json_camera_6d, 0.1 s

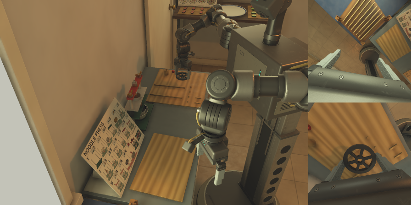R 192 -187 1933, 4 78 62, 76 38 -53, 91. L 168 195 875, 4 79 61, -31 -57 76, 110. Base. Camera 1168, -4 -79 -61
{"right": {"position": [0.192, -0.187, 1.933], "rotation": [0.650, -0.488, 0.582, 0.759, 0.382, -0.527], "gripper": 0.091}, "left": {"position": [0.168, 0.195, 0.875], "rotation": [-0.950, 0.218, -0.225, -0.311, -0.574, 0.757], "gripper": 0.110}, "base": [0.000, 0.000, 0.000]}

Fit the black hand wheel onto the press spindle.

{"right": {"position": [0.157, -0.181, 1.888], "rotation": [0.650, -0.486, 0.584, 0.760, 0.379, -0.528], "gripper": 0.081}, "left": {"position": [0.168, 0.195, 0.875], "rotation": [-0.950, 0.219, -0.225, -0.311, -0.575, 0.756], "gripper": 0.110}, "base": [0.000, 0.000, 0.000]}
